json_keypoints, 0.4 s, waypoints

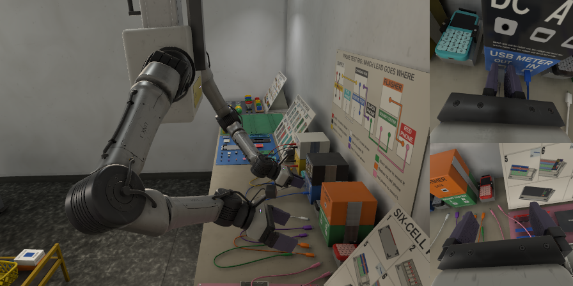R 333 -361 178, 90 0 -44, 0 -100 0, 94. L 463 106 53, 89 -1 -45, -1 -100 1, 15. Base. Camera 218 -995 681, -8 93 -37, 100 6 -6
{"right": {"points": [224.6, -360.8, 230.3, 332.5, -303.6, 178.0, 332.5, -417.6, 177.8]}, "left": {"points": [356.2, 107.4, 106.9, 463.3, 88.8, 53.1, 463.6, 123.7, 52.9]}, "base": [0.0, 0.0, 0.000]}

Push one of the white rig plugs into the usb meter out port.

{"right": {"points": [225.5, -360.7, 230.5, 333.5, -303.6, 178.3, 333.5, -417.6, 178.0]}, "left": {"points": [370.4, 107.0, 108.4, 478.7, 95.9, 56.8, 478.8, 116.1, 56.7]}, "base": [0.0, 0.2, 0.000]}
